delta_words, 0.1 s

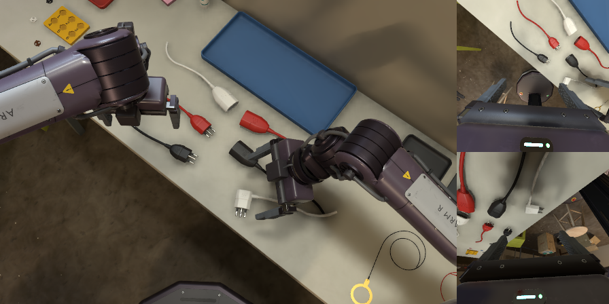R 62 848 231, -56 83 -4, 10 3 -99, 110. L -152 727 318, 0 100 0, 100 0 -4, 110. Camera 977, 0 94 33, 100 0 0

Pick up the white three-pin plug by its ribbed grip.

R left 30 down 6 near 7 tipaway 7 ccw 17 tipright 4 L right 0 tipaway 0
